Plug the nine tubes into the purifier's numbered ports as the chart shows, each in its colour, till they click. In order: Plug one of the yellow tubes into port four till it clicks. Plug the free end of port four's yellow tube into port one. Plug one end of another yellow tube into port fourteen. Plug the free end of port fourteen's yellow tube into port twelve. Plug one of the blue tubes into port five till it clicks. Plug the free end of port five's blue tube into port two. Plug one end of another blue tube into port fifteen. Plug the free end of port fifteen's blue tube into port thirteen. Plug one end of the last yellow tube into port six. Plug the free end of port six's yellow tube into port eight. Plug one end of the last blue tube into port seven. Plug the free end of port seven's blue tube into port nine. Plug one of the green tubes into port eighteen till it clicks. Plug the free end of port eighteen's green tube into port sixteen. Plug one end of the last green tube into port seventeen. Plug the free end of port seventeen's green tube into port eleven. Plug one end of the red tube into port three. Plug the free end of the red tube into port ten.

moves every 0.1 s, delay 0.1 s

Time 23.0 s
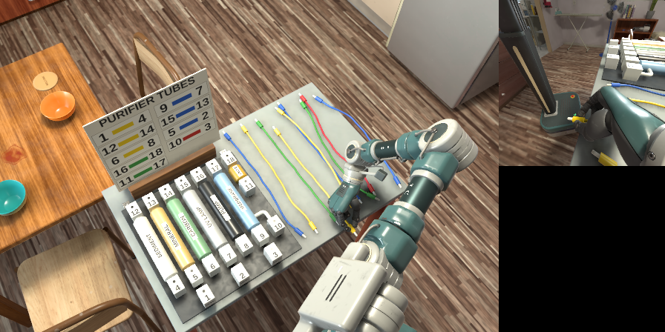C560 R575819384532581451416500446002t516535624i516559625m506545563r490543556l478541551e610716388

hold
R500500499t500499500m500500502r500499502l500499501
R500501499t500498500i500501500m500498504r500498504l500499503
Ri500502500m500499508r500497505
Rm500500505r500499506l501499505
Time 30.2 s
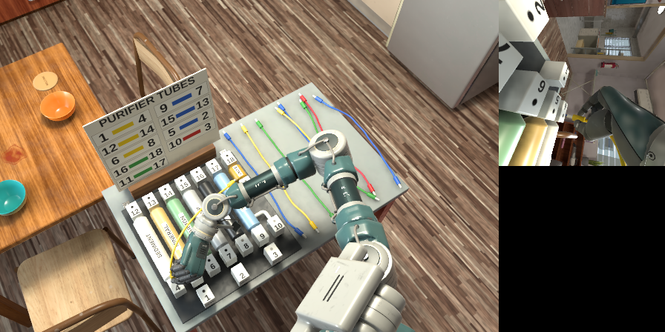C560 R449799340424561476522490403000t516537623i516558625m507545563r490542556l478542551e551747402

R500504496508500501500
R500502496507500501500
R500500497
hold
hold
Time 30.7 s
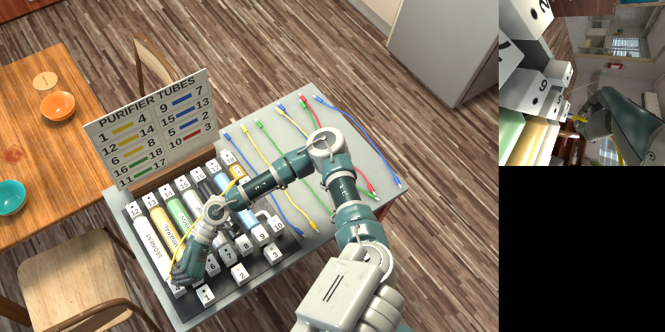C560 R449800339423561481522498402000t515537623i516558625m507545563r490543556l478542551e550744402

hold
hold
hold
R501500499
hold
hold
R500500498
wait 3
R500500499501500498500
R500501499500500497500
R500502499
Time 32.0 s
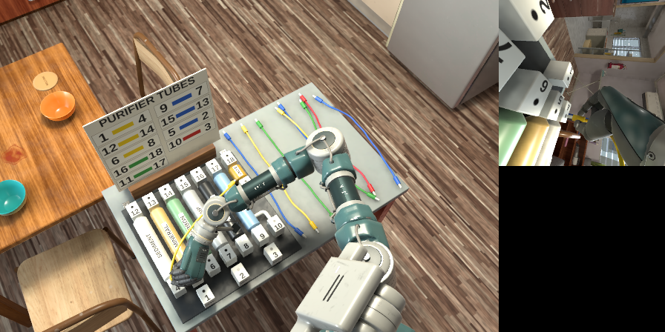C560 R449801339425563481522497402000t515537623i516558625m507545563r490543556l478542551e549744402

R500505498
R501506498
R501507498
R501505499
hold
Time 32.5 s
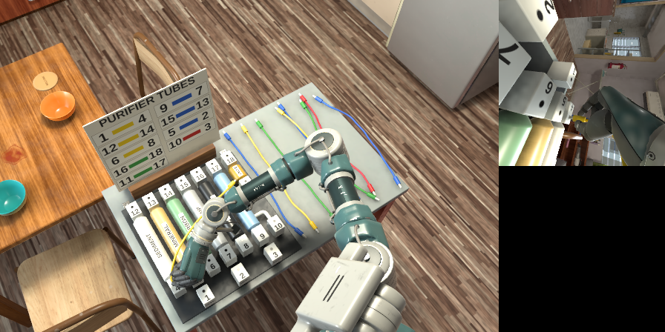C560 R449803339425563481522497402000t513537623i516558625m507545563r490543556l478542551e549745402

hold
hold
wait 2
Rt505522491
hold
hold
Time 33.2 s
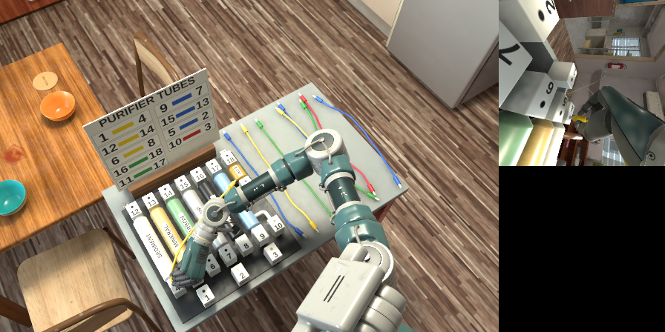C560 R449803339425563481522497402000t514537623i516558625m507545563r490543556l478542551e549745402

R499505500t506533483i506468482
R499508501500500499500t507539478i508463477
R499510502t507540477i508462476
R500510502499500499500t508539477
R500512503i509461475
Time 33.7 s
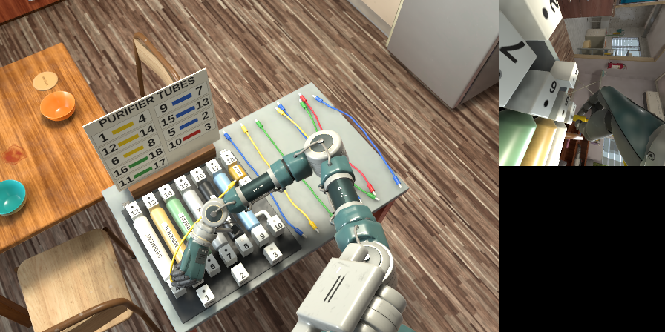C560 R449804339425563480522496403000t513539623i516559625m507545563r490543556l478542551e548747401

R499513503500501498500
R499512502500501498500t510536479i509458474
Rt510535479i509458475
hold
hold
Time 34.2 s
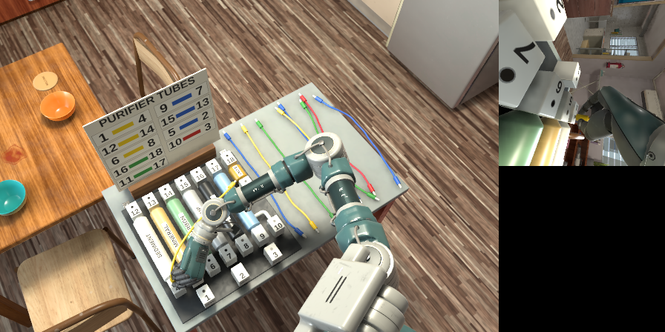C560 R449806340425563479522494403000t509542621i515562625m507545563r490543556l478542551e548748401

hold
R500504499t511533481i509458475
R501500498t509524489i507466484m500500502r500499502l500500501
R501499498t507505498i503485495m500499507r500498506l500499503
Rt505491503i500501500m500499506r500497507l501497506
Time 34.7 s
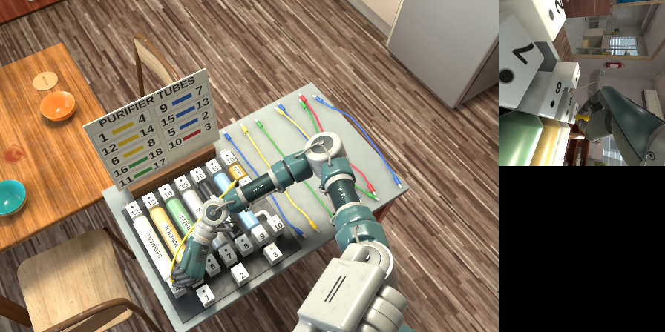C560 R449805340426564479522494403000t510540622i515561625m507545564r490542557l478542552e549747401

Rt505490502i500503500m499499508r500499507l501498507
Rt505490502i499503500
R500500499t502495501m500499503r500500502l500500502
Rt500499500m500500502r500500502l500500501
R501494497t499501500
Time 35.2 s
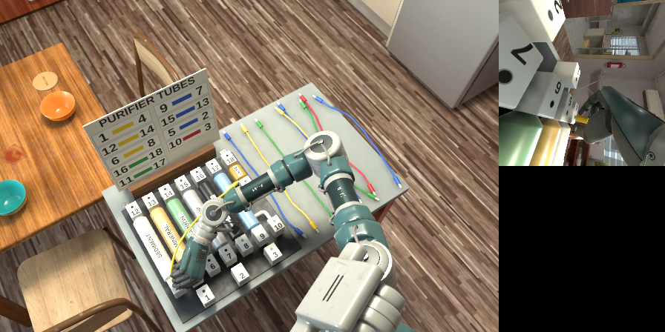C560 R449806340426564480521494402009t516529625i515564625m506543573r490540565l478539559e548747401

R501488496m500501501
R502485496
R502486496
R501491497
hold
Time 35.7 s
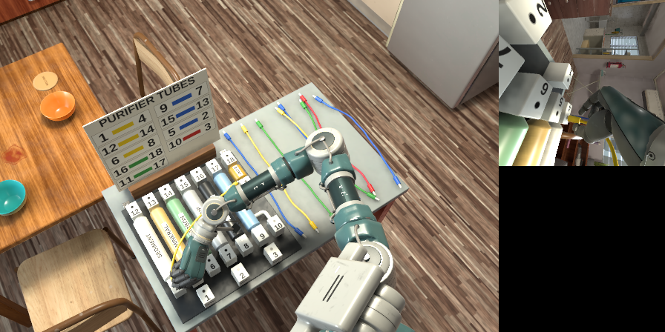C560 R450800339426564480521494402009t515530624i515564625m506544574r490540566l478539559e549744402

hold
Rt500503500i500498500
Rt500505500i500496500
hold
Rt500499500i500496500
Ri501496501
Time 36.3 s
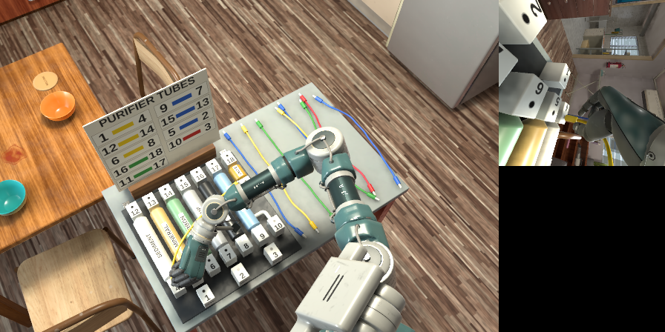C560 R450800339426564480521494402004t515533625i516560625m506544574r490540566l478539559e549744402

Ri500496501
Ri501494500
Ri501493499
Rt501513497i502487496m500500499r500500499l501500499
Rt503527490i505477488m500500497r500500497l501500497
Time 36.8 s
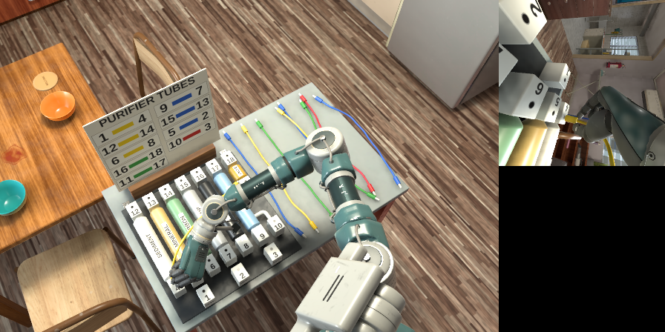C560 R450800339426564480521494403004t515530625i516554626m506544574r490540566l478539559e549744402

Rt503525491i504479489
Rt502520493i503482492m500500497r500500497
Rt501512497i502488496m500500497r500500497l500500498
R501501499t501507499i501493498m500500497
Rt501508498i500491497r500501498l500501499
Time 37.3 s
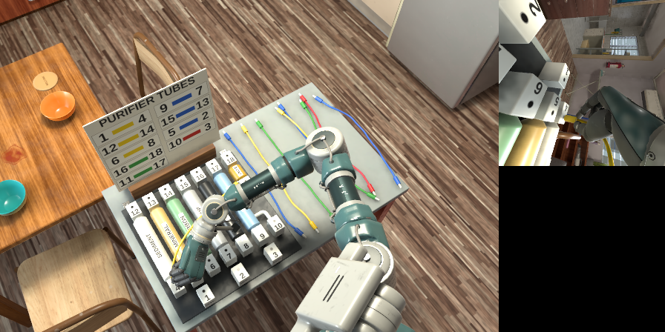C560 R450799339426564480521494402000t515534624i518553626m506544570r490540562l479539556e549744402

Rt501510497i501490496r500501500
R499501498501500499500t501511497i501489496m500500501
R498500496503500498500l500500501
R497502495t502508498i502491497r500500501
R498505496502500499500m500500501
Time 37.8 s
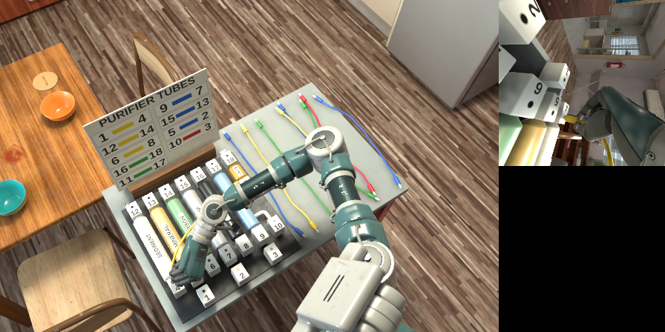C560 R449799338427566481521496402000t514534624i516553626m506544569r490541561l479540556e547742402

R500508498t502509498
R501511499t502510497i501490496
R500513500t504512497i501489496
R500513500t507513497i502487496
R499513499t508513497i502486495
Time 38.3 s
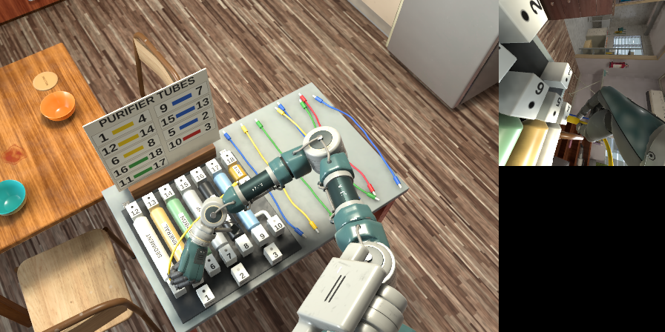C560 R449801338426565482521497402000t507534623i516554626m506544570r490541562l478540556e547743402

Rt510514497i503484494m500500499
Rt511515496i503482493r500500499
Rt512516496i504481493
Rt512517495i504480492l501500499
Rt512518495i504479491m500500499
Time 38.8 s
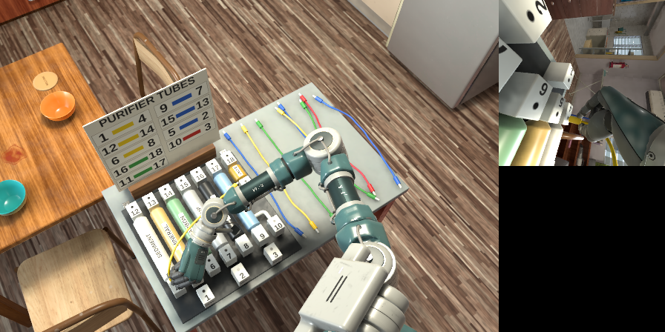C560 R449802338426565482521497402000t504535623i516554626m506544569r490541561l478540556e547744402

Rt512519495i504478491
Rt512521494i504477490r500501499
hold
Rt513523493i504475489m500500499
Rt513524492i504474488l500500499
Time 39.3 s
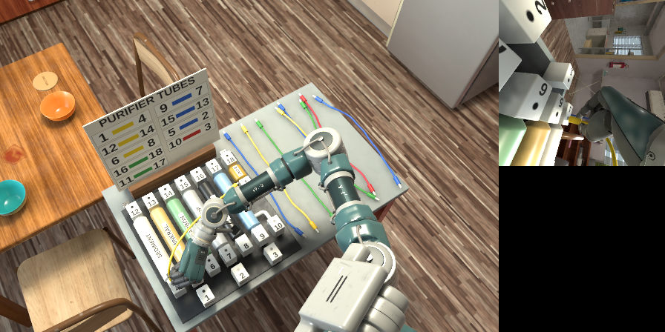C560 R449802338426565482521497402000t504536623i517553626m506544568r490541561l479540555e547744402

R499509499i505473487r500500499
R501507500t513526491i505472486
R503506501t514527490i506471485m500500499
R503508502
R502512502t514529488i506470484r499501499l500501499
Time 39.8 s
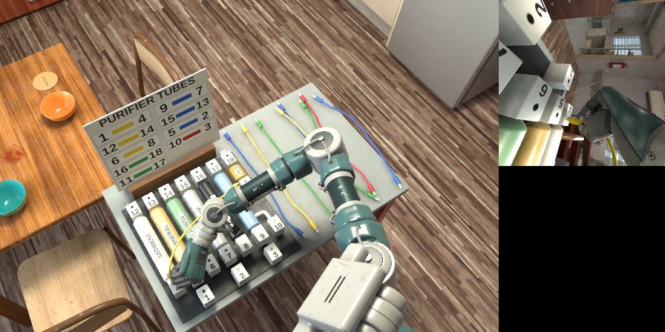C560 R450802338426565482521497402000t503536623i516552626m506544567r490541560l479540554e548744402

R501515503t514530488i506469484
R498515503t514527489i506472485
Rt514522493i504477489
Rt515516496i503482492l501499501
R497512503t516510499i502488495m500500501r500499501
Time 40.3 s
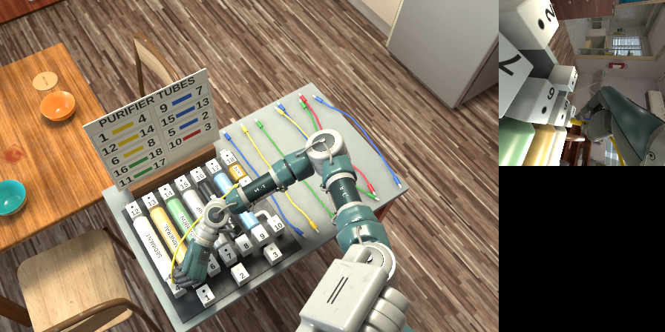C560 R451804339426565481522496402000t499539621i518548625m506544567r490542559l478541553e548745402

R497511502t516507501i500493498m500500502r500499502l501499502
Rt517508500i501492497r500499502
hold
Rt518511499i502489496m500500501r500500501
Rt518512499i502488495
Rt518514498i502486494
R498507500t518515497i502485493
R500500499t518516497i502484493
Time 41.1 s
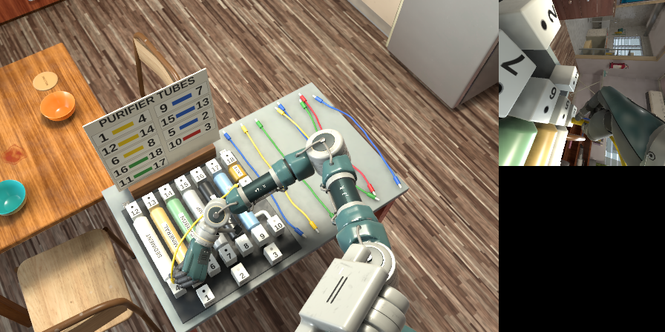C560 R451804339426565482522497402000t498539621i518549625m506544569r490541562l479540556e549745402

R500497498t518517496i503483492r500500499
Rt518519496i504482492m500500499
R500499499t517521494i504481491
hold
Rt516524492i504479489l500500499
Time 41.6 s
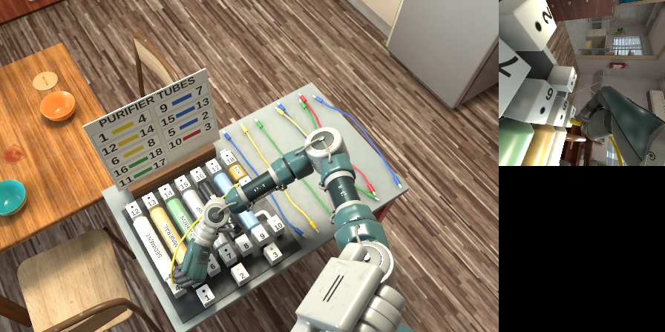C560 R451803339427566482521497402000t501538623i518547624m506544568r490541561l479540555e549744402

Rt516525492i504478489m500500499
Rt516526491i504477488r500501499
Rt516527490i504476487l500501499
Rt516528490i505475486
Ri504475486r500500499
R501502500t515519494i502485492m500500501r500499501l501500501
Rt514502499i499507500m500500504r500498503l500500502
Rt511490501i497520502m500500506r500499505l501498504
R500503499t512489502i498520501m500500506r500499505
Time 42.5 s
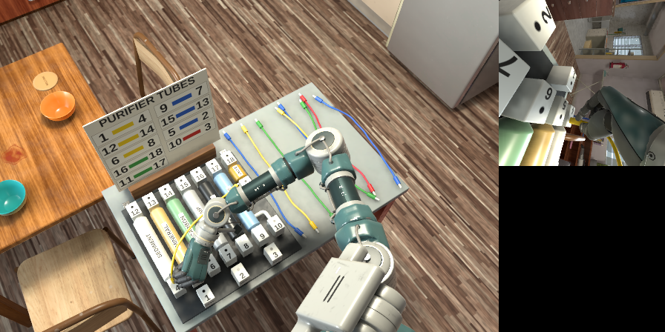C560 R451803339427566482521497402000t505534623i517553624m506543571r490540563l478540556e549744402

Rt513490501i497519500r500500502l501499503
R501498498t505499501i499502500r500500502l500500502
R508488500t501500500i499499500
R514477502499500501500
R517466504499500503500i500499500
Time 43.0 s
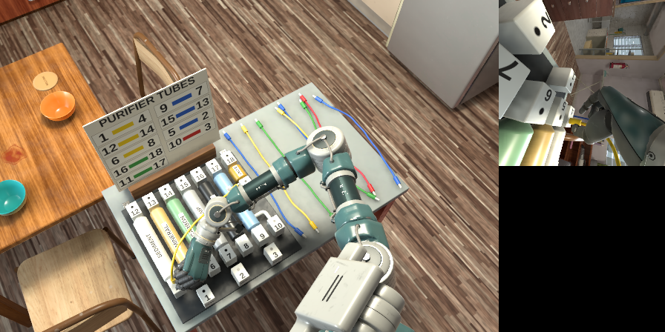C560 R454800340427566482521496402012t516528624i515567625m507543575r490540566l479539559e552742403

R516461504499499503500t499500500
R517468503500499500500
R517480501501500497500
R512492500
R505497499
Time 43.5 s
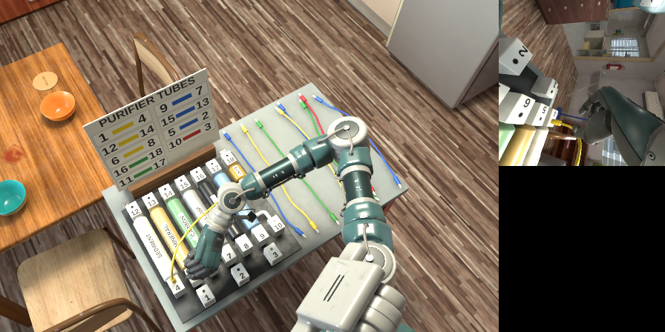C560 R462787341427566482522497402012t515528624i515566626m507543575r490540566l479539560e562735404

hold
hold
hold
R502492506503499498500
R505486514506497496500
R506485525509495494500
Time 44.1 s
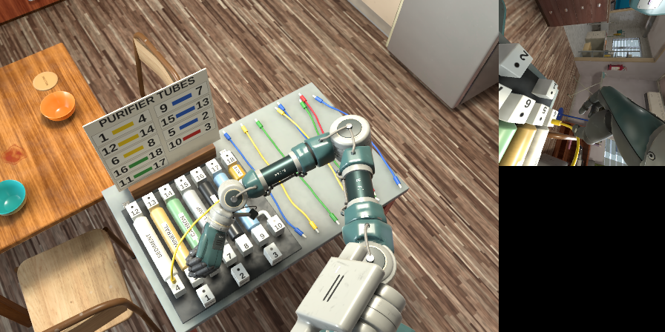C560 R463784344429568483523500403012t515528624i515566626m507543575r490540566l479539560e563733404

R506490533512493492500e498484501
R506493538514493490500e496484501
R507496539514493489500e494485501
R509498539514493488500
R510499539514492488500
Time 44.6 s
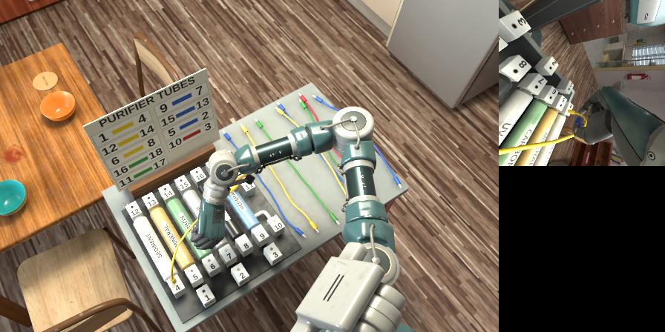C560 R467782364443582492536516408012t515528624i515566626m507543575r490540566l479539560e561726405

R511500538513493488500
R512500537513493488500
R514501537513493487500
R515502536513494487500
R517504535513494487500
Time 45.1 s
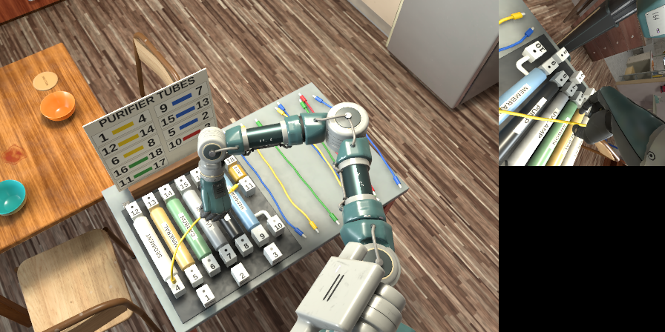C560 R474783384462592505551526418012t515528624i515566626m507543575r490540566l479539560e556722405

R518506534513494487500
R519508534513494486500
R520510533512494486500e490496499
R520514530511494486500e490497499
R520517527511494486500
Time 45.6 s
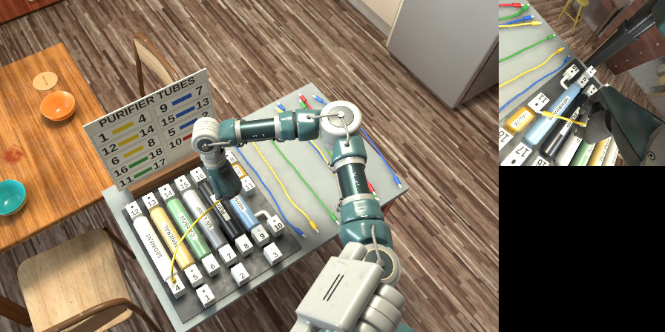C560 R484787402483596521566528430012t515528624i515566626m507543575r490540566l479539560e552720404

R516520521509495488500
R510520514507496492500
R505514507504498496500
hold
hold
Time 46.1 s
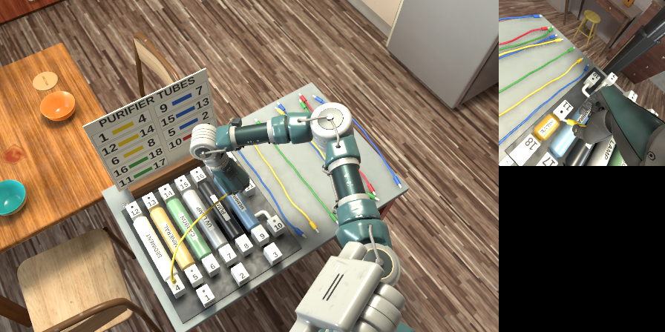C560 R489795410493595530573525437012t515528624i515566626m507543575r490540566l479539560e549722404

R500499497500500500500
R500499498
hold
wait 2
R498508499498497497500
R496516500496495494500
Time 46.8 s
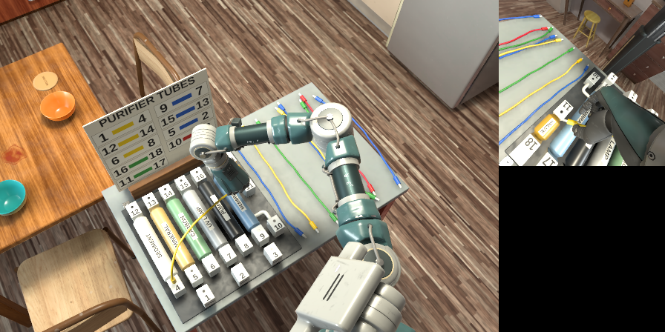C560 R489795410493595530573525437012t515528624i515566626m507543575r490540566l479539560e548722404

R494522500494494492500
R494520500495494493500
R497517500497496496500
R500512500
R502508501500500500500
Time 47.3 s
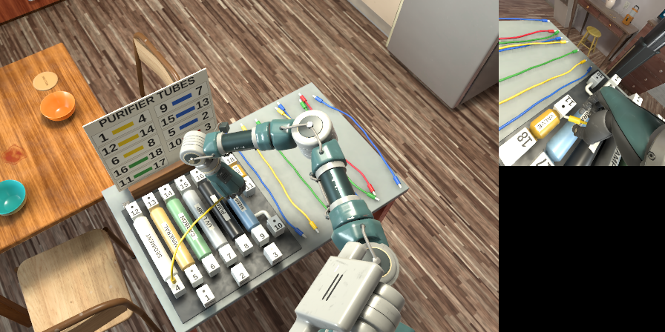C560 R487805410501598522580512442012t515528624i515566626m507543575r490540566l479539560e539727402

R501505500
hold
hold
hold
hold
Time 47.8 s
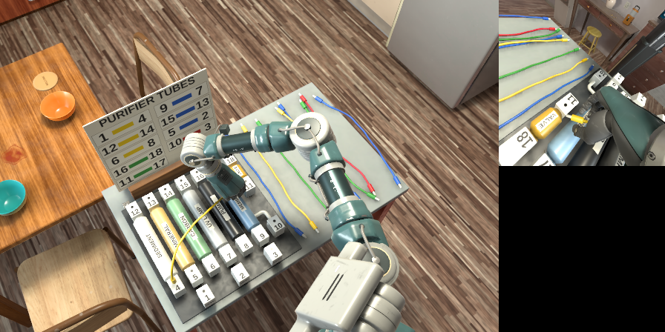C560 R487807410501598522580512442012t515528624i515566626m507543575r490540566l479539560e538728402

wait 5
Rt500505500i500494500
hold
Rt500505500i501494500
Rt500505500i501494500
Rt500504500i501494500
R500499499t500505500i501494500
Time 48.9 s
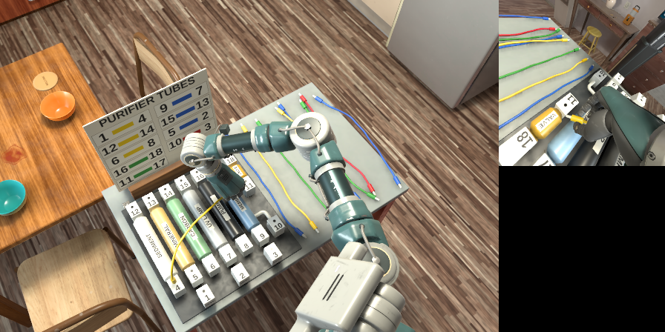C560 R487807410501598522580512442002t515534625i516559626m507543575r490540566l479539560e538728402

Rt501505499i501494498m500500499
R500499499t501514495i502485494m500500497r500500498l500500498
Rt503523490i504477489r500500497l501500497
Rt503526489i505476488m500500497
Rt503526489i505475488m500500497r500500497l501501497
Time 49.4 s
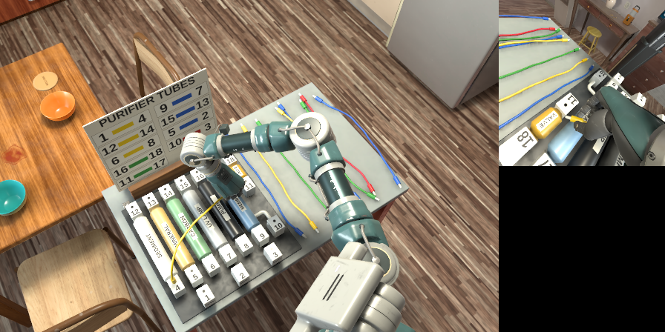C560 R487807411501598522580512442000t515536624i516556625m507544572r490540564l479539557e538728402

Rm500500497r500500497
Rt501520491i504480490m500500497l500500498
Ri504479490m500500497r500500497l500500498
hold
Rm500500498l500500498
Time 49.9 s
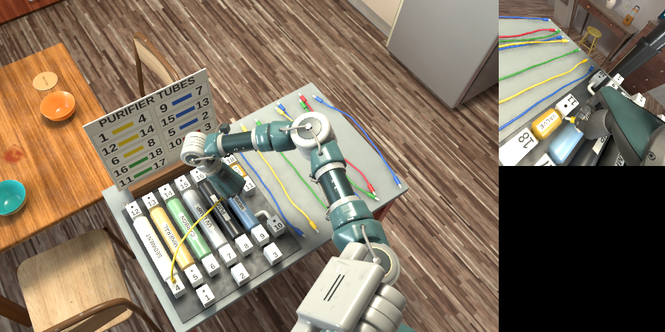C560 R487806411501598522580512442000t517541623i517552624m507544567r490540560l479540554e538728402

Rt500513495i502487494m500500501r500500501l500500501
Rt499498499i500502499m500501503r500501503l500500503
Rt498489501i498513501m500500505r500499504l500499503
Rt498486502i498515501m500500503r500499503l500500502
Rt497486502i498515501m500500502r500500502l500500502
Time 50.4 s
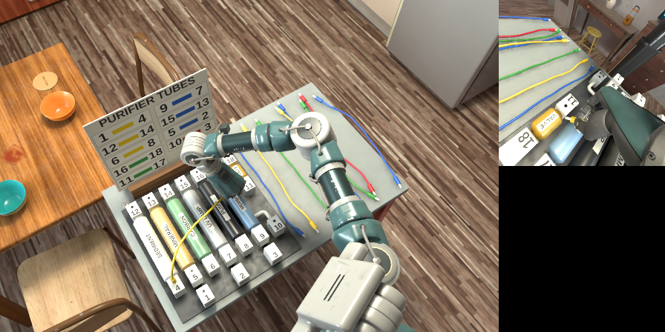C560 R487807411501598522580512442000t516535623i516558625m507544570r490540563l478539556e538728402

Rt499493501i499506501m500500502r500500502
Rt500499500i500501500l500500502
Ri500498500m499500502r500500502
Rt500502500l500500502
Rm500500502r500501501l501500501
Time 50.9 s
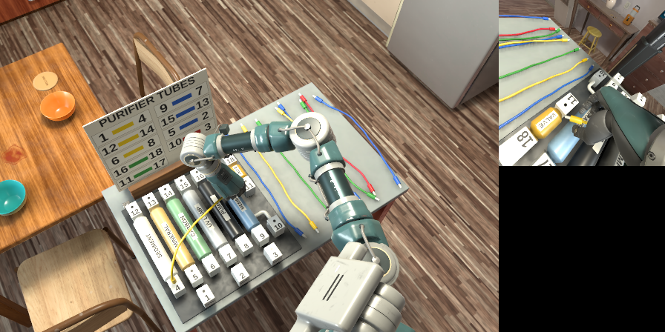C560 R487807410501598522580512442013t515527624i515566625m506544573r490540566l478539559e538728402

hold
Rm500500501
R501501498
R501502497
hold
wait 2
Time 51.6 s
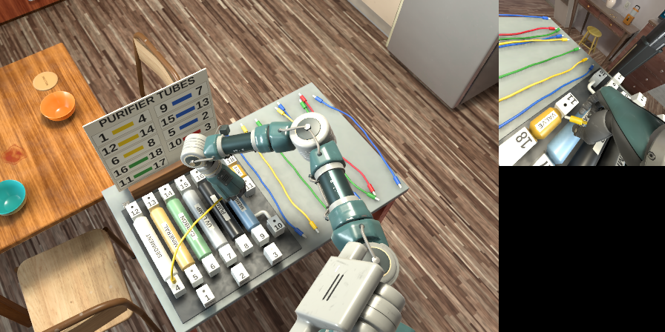C560 R487808410501598522580512442012t515528625i515566625m506544574r491540566l479539559e538728402

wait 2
R500500500
R501501502t500503500i500498500
Rt500505500i500496500
Rt501505500
Rt501506500i500495500
Rt501506499i500495500
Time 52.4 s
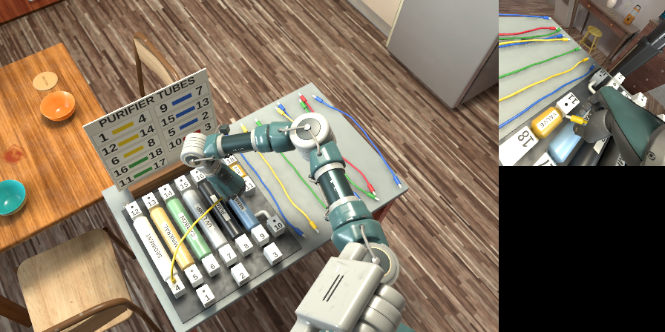C560 R487807411501598522580513442007t514530625i515562625m506544574r491540566l479539559e538728402

Rt501507499
Rt501508499i500495500
Ri500495500
Ri501495498
Rt502514495i503486494m500500497r499500498l500500498
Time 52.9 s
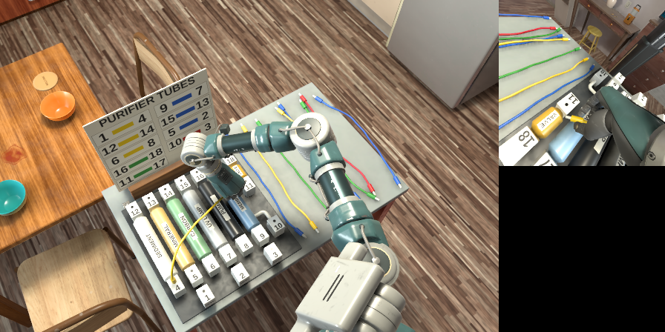C560 R487807411501598522580513442002t514534625i516558626m506544574r491540566l479539559e538728402

Rt503523490i504478489r500500497
Rt504527488i504477489m500500497l500500497
Rm500500497r500500497
Rt504526490m500500497r500500497l501501498
Rm500500497l501501498
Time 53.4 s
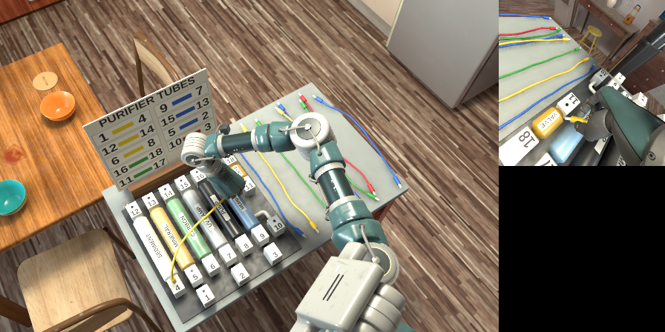C560 R487808411501598522580513442000t514535624i517555625m506544570r490540562l479540556e538728402

Rm500500497r500500497l500501498
hold
Rm500500497r500500497l500500498
R500498497
R499492495499501500500t505526489m500500497r500501498l500501498
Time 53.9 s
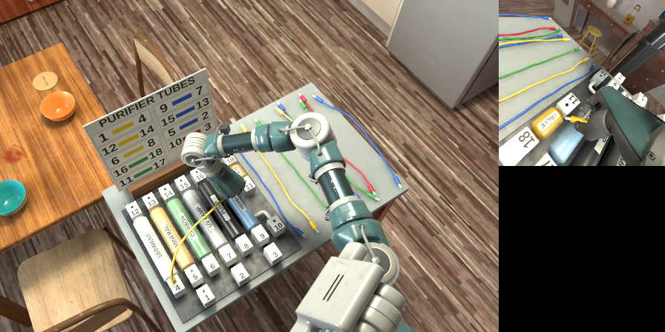C560 R487807411501598522580512442000t513535624i517555625m506544565r491540558l479541553e538728402

R496484489496501501500t505522491i502481492
R494478481493502502500t505515495i501488496m500501498l500501498
R492475472489502504500t505511496i498490496r499501499
R492474465485502505500t507510497i494490495e506493502
R492475460483501506500i499489496r499501499e507495502
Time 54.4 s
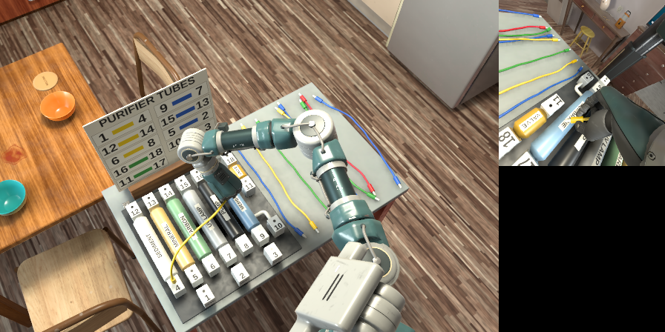C560 R484797400497600508578507438001t515535624i517557625m506545563r490541556l478542551e540725402

R493478458482499507500t505514496i501487495r500502499
R494482458482498507500t502518494i502485494
R495485459482497506500t502520493i503482493
R495487459483496506500t502522491i504480491
R494490460483495506500t502523490i505477489
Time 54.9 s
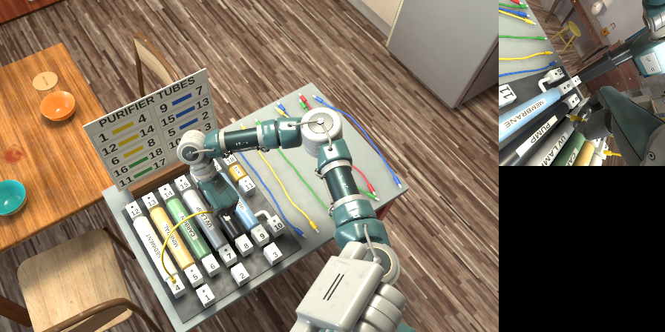C560 R480788379486596477580497440000t517536624i516557625m506545563r490543556l478542550e543726403

R493492460483494506500t502524490i505476489
R492494460482494506500t500520491e491508498
R492497459482493506500e489510497
R491501460483493506500t497496502i499505502m500499511r500497511l501497509e486513496
R490505459483493505500t498499502i500502502e485516495
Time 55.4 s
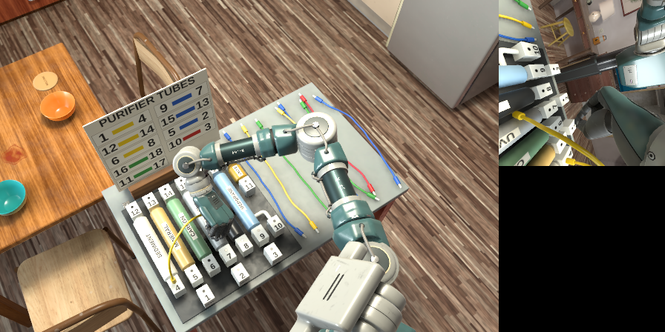C560 R476786358481583448587490452000t517541623i517551624m506544565r490542558l479541552e539730402

R489508459483492505500t498500502e480518493
R488512460484492505500t499503501i500497501m500500503
R488519461485492504500t500506498i501495498r500501500
R492517473489495503500t501516494i502484494m500500498r500500497l500501498
R497509487t502518493i503482493m500500497l501500497
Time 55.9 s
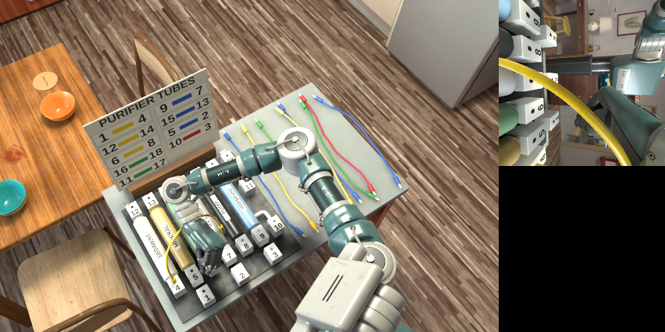C560 R470792338484565426593485467000t515542624i517552625m506544574r490541566l479539559e529741397

Rt501508497i502492497m500500497r500500497l501500497
Rt501503499i501497499m500500497r500500497l501500497
Rt500503499m500500497r500500497
Ri500497499m500500497l500501498
R504496501501503500500t500502499i500498499l500501500
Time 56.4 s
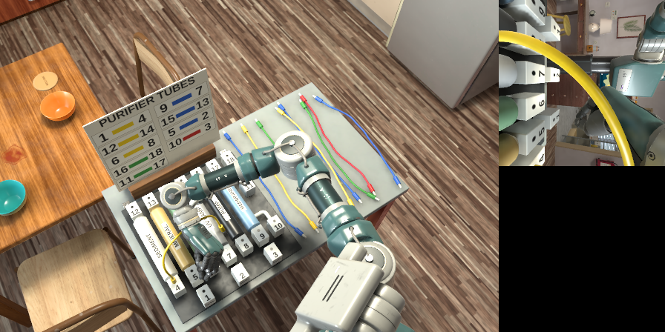C560 R470792338484564425593486467000t515541624i517553626m506544568r490540561l479539555e529741397

R511488505501509499500t500495499i499505500m500500502r500500502l500500502
R518485512502514499500t500488500i499512501m500500505r500501504l501498503
R523487518503517498500t500486500i498514500m500500506r500500504l500498503
R524493524503519498500m500499503l500500502
R523497529503519498500t500495500m500500502r500500502l500500501
